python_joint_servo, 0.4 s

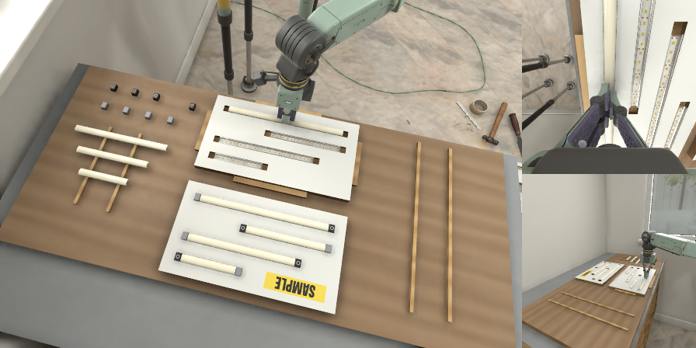R joints -97 98 78 128 76 95 53, 536 195 58, 0 0 -100, 100 8 0, 0. Torso joints 590. Base. Camera 971 246 737, -36 -9 -93, -31 95 3
arm.servo_j([-1.699, 1.704, 1.353, 2.238, 1.331, 1.657, 0.925])
arm.gripper.move(0.000)
torso.move(0.590)
base.move(0.000, 0.000, 0.000)

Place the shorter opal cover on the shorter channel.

arm.servo_j([-1.572, 1.763, 1.306, 2.203, 1.260, 1.664, 0.818])
arm.gripper.move(0.030)
